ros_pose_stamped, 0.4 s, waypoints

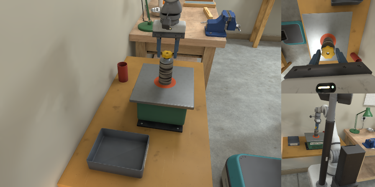R 700 -1 278, 0 0 -100, 100 2 0, 50. Camera 680 694 632, 14 -77 -62, -99 -17 -1
pose: {position: {x: 0.7002, y: -0.0006, z: 0.2779}, orientation: {x: -0.701, y: -0.713, z: 0.000, w: 0.002}}
gripper: {position: 0.0502}

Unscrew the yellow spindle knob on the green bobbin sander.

pose: {position: {x: 0.7001, y: -0.0003, z: 0.2780}, orientation: {x: -0.848, y: -0.530, z: 0.000, w: 0.002}}
gripper: {position: 0.0322}
